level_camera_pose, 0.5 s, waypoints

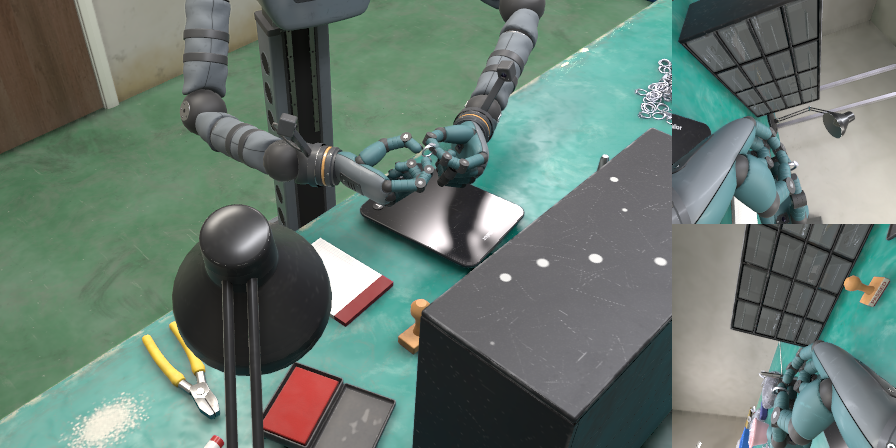R 112 639 870, 92 -27 29, 37 27 -89, 4, tips 17 33 106, 18 61 108, 6 43 73, -10 40 62, -22 39 57. L 114 642 871, -82 -32 -48, -44 -19 88, 0, tips 18 -39 106, 20 -51 108, 7 -44 70, -10 -41 62, -22 -40 56. Camera 1581, -2 66 75, 100 3 0
R528660468592473529537527411004t500500500i500500500m500500500r500500500l500500500 L528660468418468452456481588000t500500500i500500500m500500500r500500500l500500500

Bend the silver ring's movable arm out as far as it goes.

R528660468594489534535525410004t500499500i500499500m500500501r500500503l500500503 L529660468412489454456480588000t501490494i501510493m500500498r499499498l500500498
